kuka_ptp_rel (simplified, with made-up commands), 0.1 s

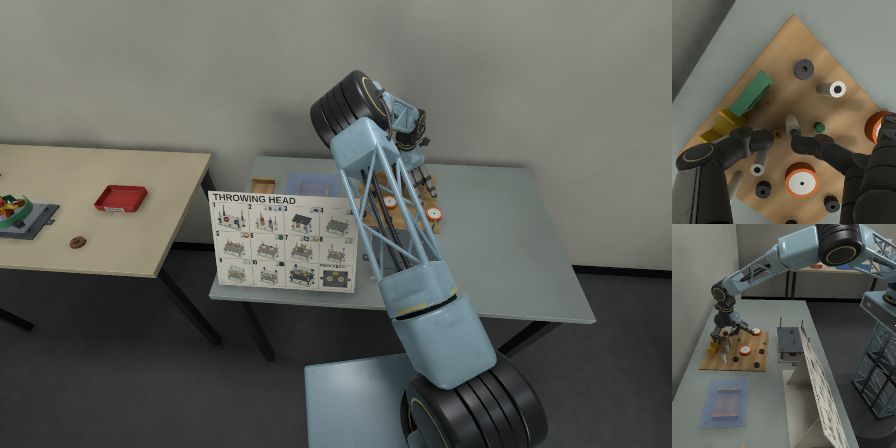R joints -17 66 -45 81 47 48 117, 849 -172 873, 6 -14 -99, -91 -42 1, 20, tips 0 -25 158, 30 123 158, 0 18 151, -30 122 160. Torso joints 569. Base. Camera 11 195 1714, 62 -8 -78, -12 -99 0

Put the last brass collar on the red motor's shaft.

GRIP(31.6)
SET_middle({middle_x 0.0, middle_y 2.1, middle_z 2.1})
